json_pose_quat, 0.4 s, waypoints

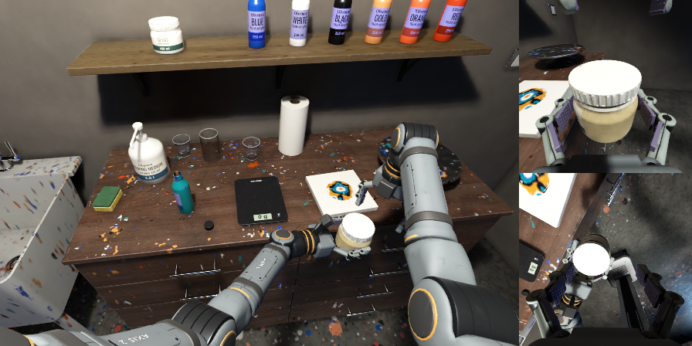R 648 -93 1082, -1 1 -100, -46 -89 0, 100. L 654 -63 976, 58 -79 -17, -81 -59 -1, 91. Head 21 42. Camera 135 30 1622, 69 27 -67, 36 -93 0
{"right": {"position": [0.648, -0.093, 1.082], "rotation": [0.002, -0.971, 0.237, 0.007], "gripper": 0.100}, "left": {"position": [0.654, -0.063, 0.976], "rotation": [0.289, 0.681, -0.348, 0.576], "gripper": 0.091}, "head": [0.368, 0.734]}

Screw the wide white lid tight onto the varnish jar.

{"right": {"position": [0.644, -0.098, 1.070], "rotation": [0.005, -0.984, 0.180, 0.001]}, "left": {"position": [0.653, -0.105, 0.986], "rotation": [0.319, 0.662, -0.386, 0.558], "gripper": 0.081}}
